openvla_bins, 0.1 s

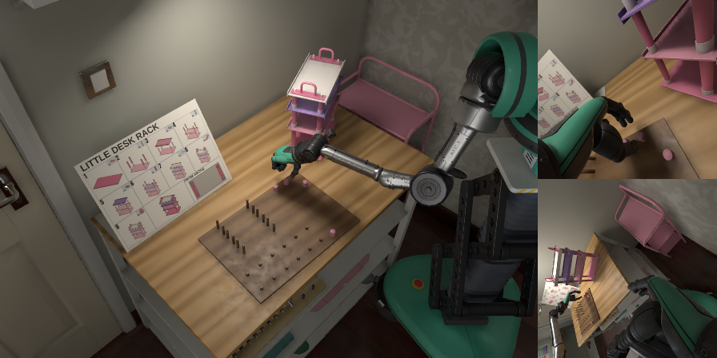R 783 -253 1437, -86 46 -23, -25 2 97, 96, tips 15 -12 123, 21 106 124, 4 106 125, -13 107 122, -28 104 102. L 60 -27 1490, -3 65 76, 73 53 -43, 31, tips 15 -24 125, 24 -70 125, 7 -70 125, -10 -40 66, -22 -39 60. Base. Camera 1152, -1 -68 -74

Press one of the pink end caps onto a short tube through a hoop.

128 128 128 128 128 128 255 128 128 128 128 128 128 128 128 128 128 128 128 128 128 128 128 130 129 128 128 127 83 128 128 128 128 128 128 128 128 128 128 128 128 128 128 128 128 128 128
